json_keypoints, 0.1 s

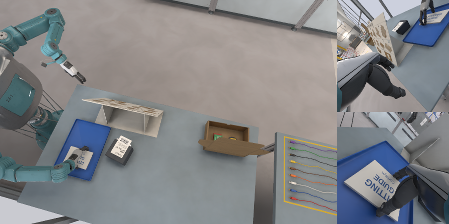R 566 -264 878, 0 0 -100, 9 100 0, 96, tips 16 -12 123, 21 103 125, 4 102 125. L 421 190 1014, 0 0 -100, -94 34 0, 70, tips 15 -4 125, 21 -89 125, 4 -89 125. Base. Camera 1079 -369 2056, -4 39 -92, 98 18 3
{"right": {"points": [565.9, -264.1, 998.3, 560.6, -321.5, 878.1, 571.0, -205.9, 878.5], "thumb": [16.3, -12.3, 122.6], "index": [21.4, 102.6, 125.3], "middle": [4.0, 102.4, 125.4]}, "left": {"points": [421.1, 189.3, 1134.0, 379.0, 205.0, 1013.9, 463.6, 174.1, 1014.0], "thumb": [14.7, -4.1, 124.7], "index": [20.8, -89.3, 125.3], "middle": [4.0, -89.3, 125.2]}, "base": [0.0, 0.0, 0.000]}

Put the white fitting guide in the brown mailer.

{"right": {"points": [567.6, -252.6, 997.3, 554.2, -302.9, 877.1, 580.8, -201.4, 877.5], "thumb": [15.3, -1.9, 124.7], "index": [21.0, 92.5, 128.0], "middle": [3.9, 97.1, 126.1]}, "left": {"points": [421.2, 189.4, 1133.8, 379.0, 205.0, 1013.7, 463.9, 174.2, 1013.9], "thumb": [14.8, -4.4, 124.6], "index": [20.8, -89.0, 125.3], "middle": [3.9, -88.9, 125.4]}}
